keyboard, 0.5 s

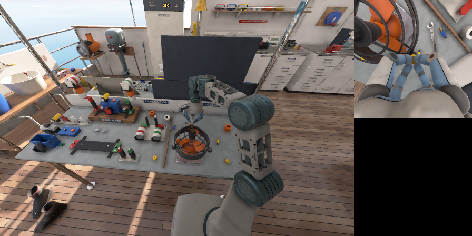R 100 549 528, 0 100 0, 20 0 98, 13, tips 0 -16 157, 16 0 158, 0 16 157, -16 0 157. Base. Head 9 45. Camera 735, 0 71 71, 100 0 0

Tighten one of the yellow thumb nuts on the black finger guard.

> q64
